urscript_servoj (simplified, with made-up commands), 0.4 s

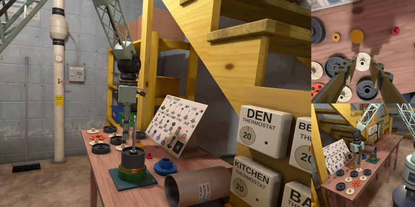R joints 53 31 113 0 36 55, 442 -552 81, 0 0 -100, -95 31 0, 39. Torso joints 15. Camera -472 -287 386, 90 -41 -15, -40 -91 7
servoj([0.9287, 0.5470, 1.9683, -0.0024, 0.6261, 0.9577])
rq_move(198)
set_torso([0.015])

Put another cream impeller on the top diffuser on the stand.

servoj([0.9143, 0.5915, 2.0043, -0.0042, 0.5464, 0.9533])
